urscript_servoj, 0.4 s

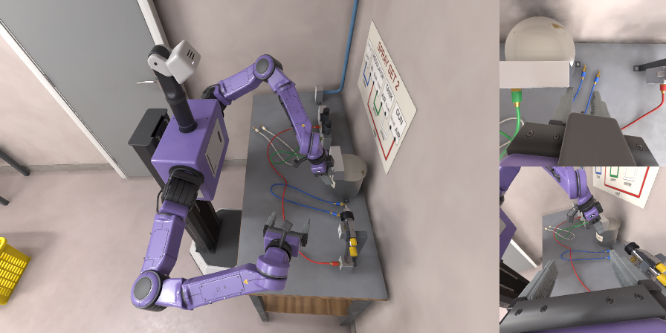R joints 149 97 43 111 121 86 -94, 436 -287 330, 17 89 -42, 99 -16 5, 94. L joints 123 6 54 88 -60 -63 86, 573 -17 196, 41 -2 -91, -10 -99 -2, 34. Torso joints 734. Base. Camera 460 -667 1080, -19 60 -77, 98 15 -12
servoj([2.5973, 1.6958, 0.7490, 1.9395, 2.1196, 1.4944, -1.6323]) # right
rq_move(0) # right
servoj([2.1509, 0.1000, 0.9364, 1.5365, -1.0490, -1.1076, 1.5090]) # left
rq_move(162) # left
set_torso([0.734])
set_base([0.000, 0.000, 0.0000])

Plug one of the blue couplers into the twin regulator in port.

servoj([2.5973, 1.6976, 0.7498, 1.9395, 2.1182, 1.4963, -1.6330]) # right
servoj([2.1706, 0.0555, 0.9366, 1.5648, -1.0491, -1.0955, 1.5692]) # left
set_base([0.000, 0.000, 0.0002])
